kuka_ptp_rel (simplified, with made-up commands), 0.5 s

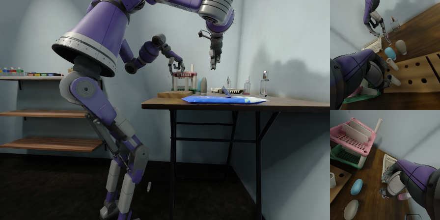R joints 63 58 -39 109 63 -64 8, 517 -232 918, 0 0 -100, 87 50 0, 24, tips 15 27 124, 24 66 125, 7 66 125, -10 40 66. L joints 58 16 -63 127 15 -95 43, 371 -69 883, 0 -1 -100, -85 53 0, 36, tips 15 -21 124, 24 -72 126, 6 -72 125, -10 -40 66. Torso joints 436. Base. Camera -280 -763 806, 62 77 -16, 78 -63 0

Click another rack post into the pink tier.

R: GRIP(24.2)
L: PTP_REL {A1 -1.68, A2 1.05, A3 -1.04, A4 -1.06, A5 -1.70, A6 2.79, A7 -0.04}
L: GRIP(27.3)
L: SET_thumb({thumb_x -0.1, thumb_y -5.2, thumb_z 1.0})
L: SET_index({index_x 0.0, index_y 6.1, index_z 0.0})
L: SET_middle({middle_x 0.0, middle_y 5.1, middle_z 0.0})
